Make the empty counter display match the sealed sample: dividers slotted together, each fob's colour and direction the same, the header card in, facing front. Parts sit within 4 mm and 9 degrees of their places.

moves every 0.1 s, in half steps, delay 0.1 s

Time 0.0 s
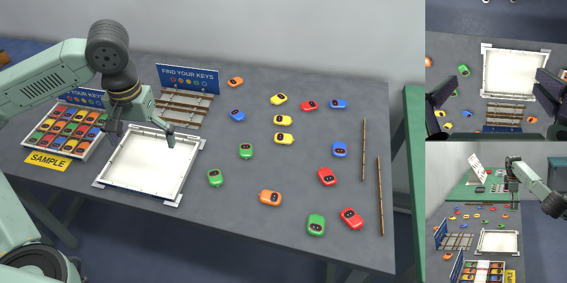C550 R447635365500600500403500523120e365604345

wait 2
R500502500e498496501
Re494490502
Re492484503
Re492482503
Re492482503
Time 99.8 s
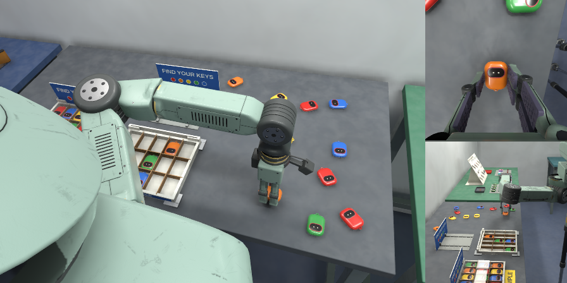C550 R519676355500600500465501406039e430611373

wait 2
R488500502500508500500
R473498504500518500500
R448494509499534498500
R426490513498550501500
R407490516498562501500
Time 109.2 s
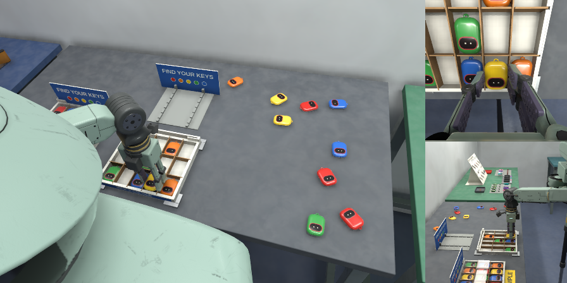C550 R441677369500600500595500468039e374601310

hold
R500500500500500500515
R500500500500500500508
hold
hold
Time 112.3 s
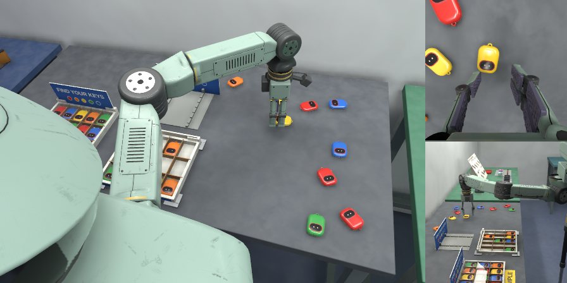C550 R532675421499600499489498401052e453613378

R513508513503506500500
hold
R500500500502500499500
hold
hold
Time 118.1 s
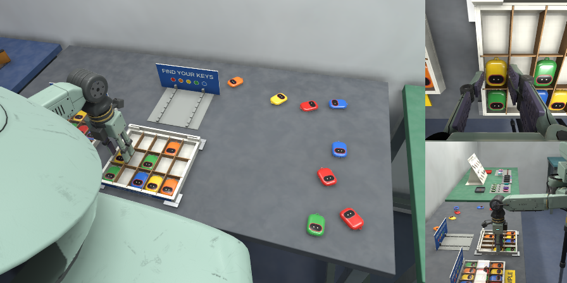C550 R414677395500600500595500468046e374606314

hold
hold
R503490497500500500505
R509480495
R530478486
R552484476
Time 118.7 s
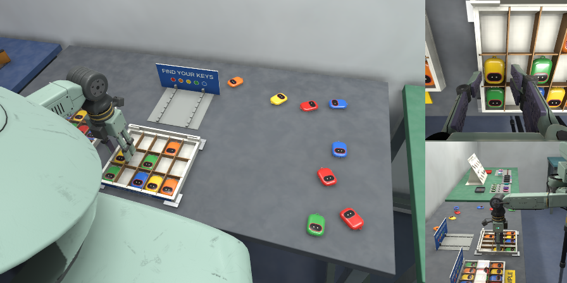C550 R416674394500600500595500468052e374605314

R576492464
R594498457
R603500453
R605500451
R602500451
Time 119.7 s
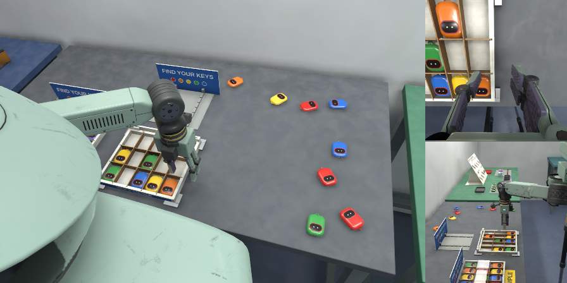C550 R465673371499600500595501468052e383600332

R603500453e564488577
R603500453e569516588
R605500451e580520590
R605500451e594502581
R603500453e602486569
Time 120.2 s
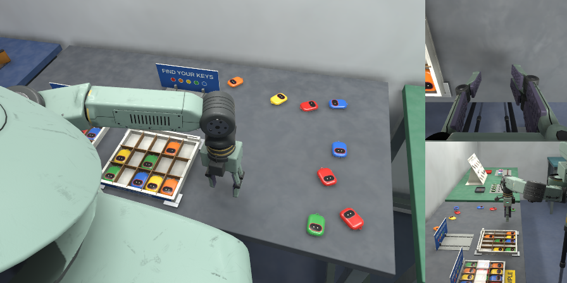C550 R493673358499600500595501468052e401600353

R605500451e614490565
R603500453e617520565
R603500453e619524555
R603500450e624510542
R600502452502502499500
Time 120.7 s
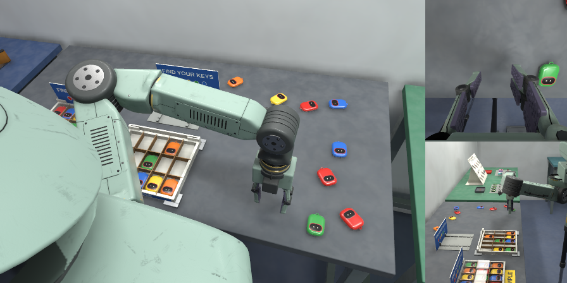C550 R520673346499600500595501468052e431601371

R596512456
R587522461
R564522471499500498500
R540518483
R518510493
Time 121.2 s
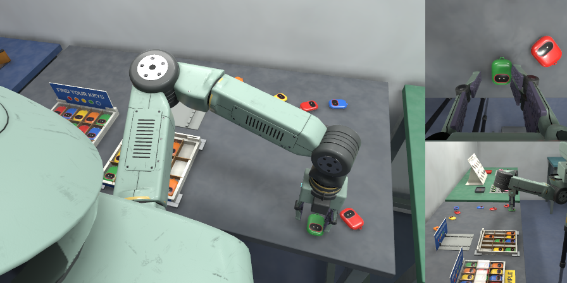C550 R542677335499600500595501468052e461601375

hold
hold
hold
R500500500
R500504500
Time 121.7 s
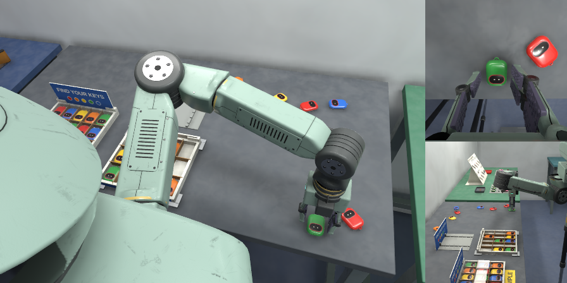C550 R543678335500600500595500467052e464602375

R502510499
R502514499
R500514500
R500510500499498498482
R500506500
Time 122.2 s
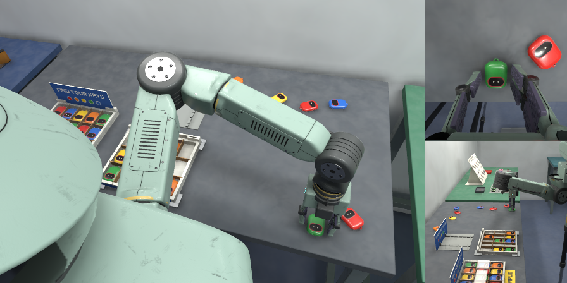C550 R543681335500600500595500468052e464603375

R500504500500500500500
hold
R500494500
R500486500
R500478500
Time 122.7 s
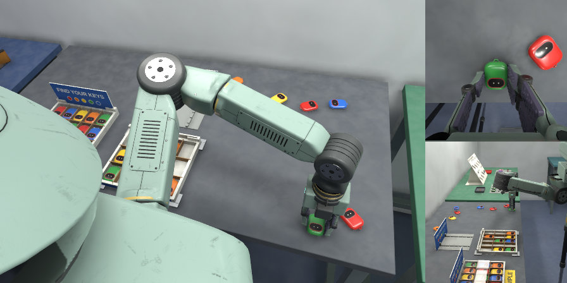C550 R543680335500600500595500468039e464603375

R500474500500500500494
R500476500
hold
hold
hold
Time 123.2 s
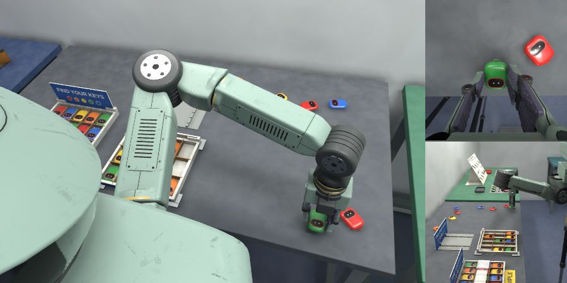C550 R543676335500600500595500468039e463600375

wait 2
R491498508
R478498518
R457496532
R438494545
R424492556e400508494
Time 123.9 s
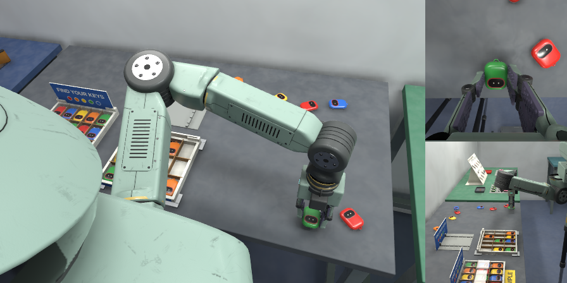C550 R539675338500600500595500468039e457600375

R417494562
R415494566
R415492563
R415492563
R413492565
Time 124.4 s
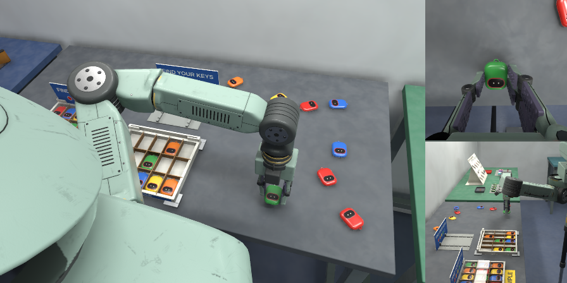C550 R518673354501600500595499468039e429602370

R413494565
R413494565
R418496564501498502500e426516457
R418496564
R415498566
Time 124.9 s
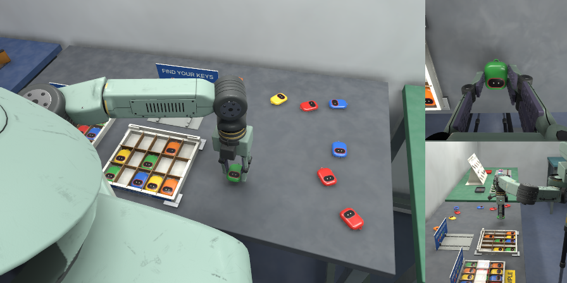C550 R495672371501600500595499468039e405605359

R416498565
R415500563
R415502563
R423504557
R435506550
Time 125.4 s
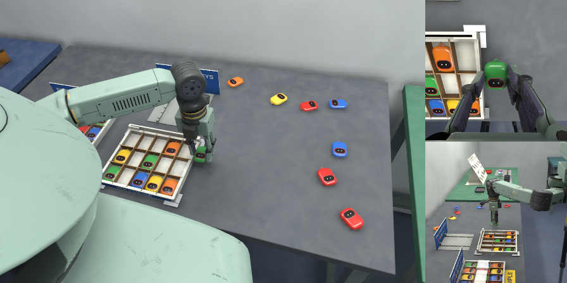C550 R473671388501600500595499469039e391609347

R455516536
R474526521
R489526509
R497518503
hold
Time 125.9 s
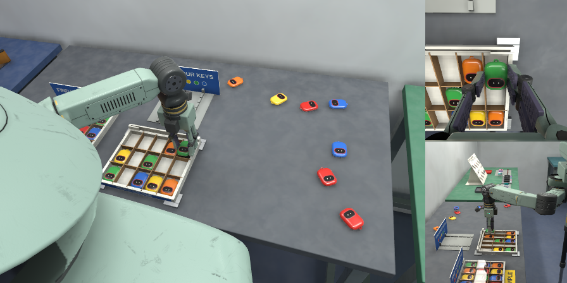C550 R462676396500600500595500469039e388612344

R502502499
hold
hold
R500500500500500500515
R500500500500500500508
hold
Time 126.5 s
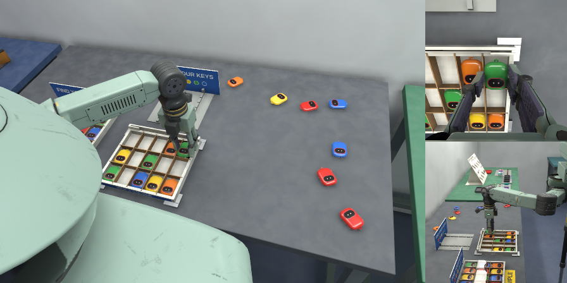C550 R462677396500600500595500469039e388613344

hold
hold
hold
R503490500500500500505
R509480498500498500500
R528478493500496500500
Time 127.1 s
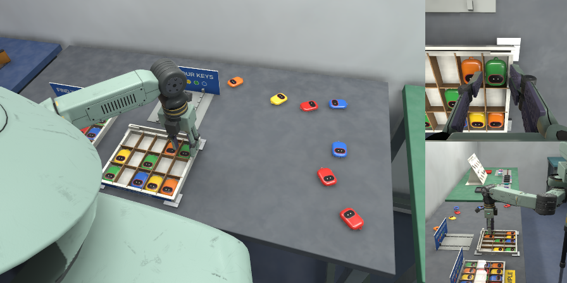C550 R462676396500600500595500469048e388612344

R550484485500492500500
R575492478500488500500
R591498473500484500500e550492549
R601500470500484500500e561494556
R603500471500484500500
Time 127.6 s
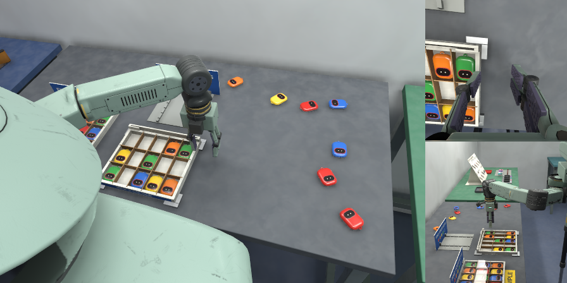C550 R480673391500600500598500479052e396609352

R603500471499482498500
R603500471499482498500
R603500471500484500500
R604500470502484499500
R604500470500484497500
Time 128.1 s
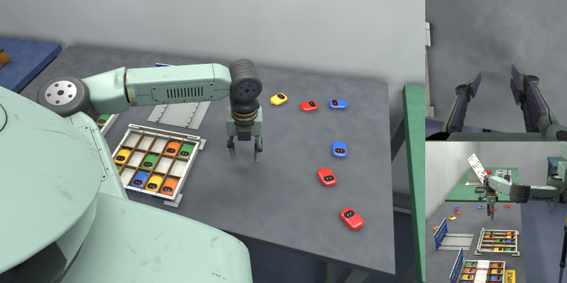C550 R507673383499600500600501494052e416606366

R604500470499482498500
R605500471500482500500
R603500471502484499500e598502523
R604500470502484499500
R603504471502484499500
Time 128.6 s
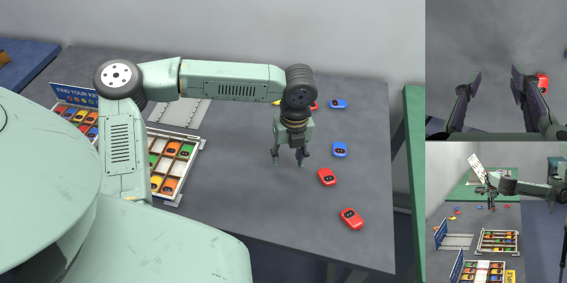C550 R535673375500600500600500510052e442604374

R598512472500484497500
R584520476499486498500
R563522483500490500500
R538518490502494499500
R516510495
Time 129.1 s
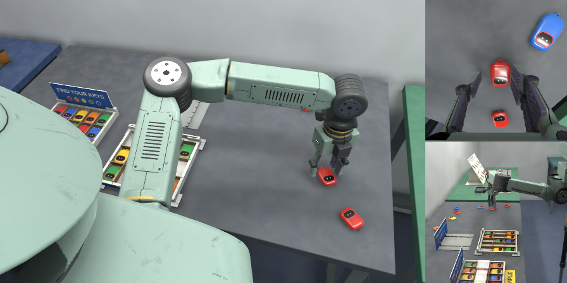C550 R556677369499600500598501522052e466606376

R504504499
hold
R500500500
R500500500
R500506497500498500500
R500514497
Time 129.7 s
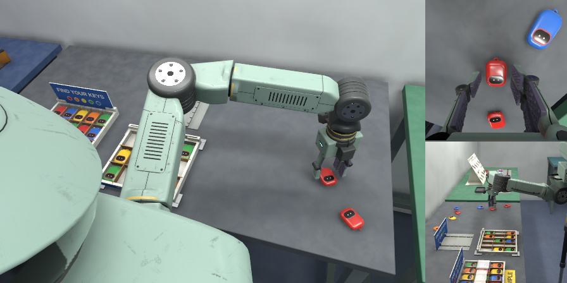C550 R558678369500600500597500523052e468607376

R500516497
R500514500499500498482
R500508500
R500504500500500500500
hold
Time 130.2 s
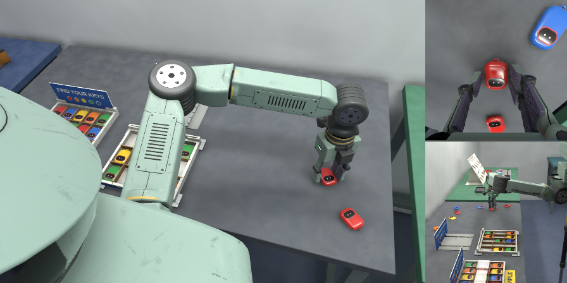C550 R558681368501600500597500523043e468608376

R500498500
R500490500
R500482500500500500494
R500474500
R500474500
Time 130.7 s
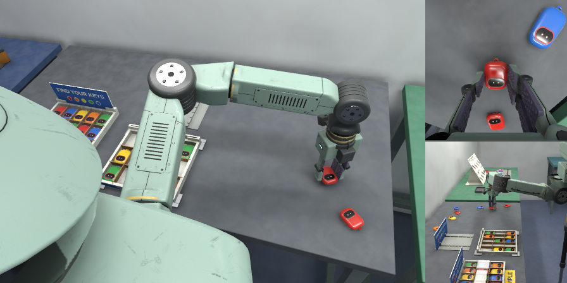C550 R558679368500600500597500523039e468607376

R500482500
hold
hold
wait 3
R488500502
R471498503500504500500
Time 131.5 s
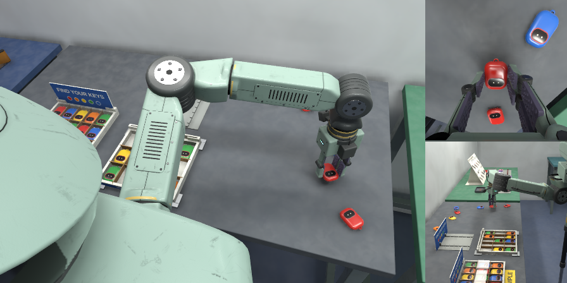C550 R558676368500600500597500523039e468605376

R444496504500506500500
R423496506500508500500
R405496507500512500500
R394494506498514501500e396500492
R393494504498512501500
